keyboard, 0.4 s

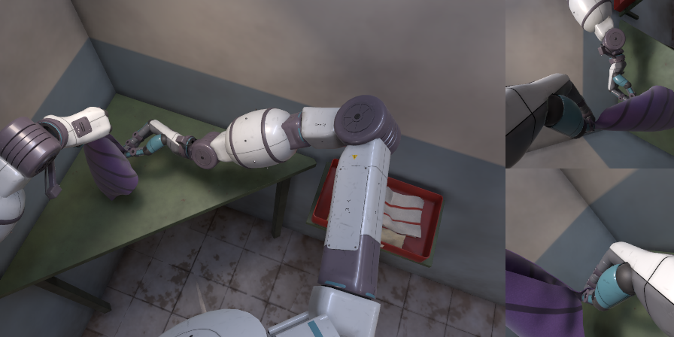R -360 1106 586, -89 31 -34, -32 9 94, 0, tips 22 47 154, 25 65 155, 7 54 151. L -396 866 519, -45 74 50, -83 -14 -54, 0, tips 19 -53 153, 25 -67 155, 5 -60 154. Base. Camera 1286, 0 90 43, 100 0 0

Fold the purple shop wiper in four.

-
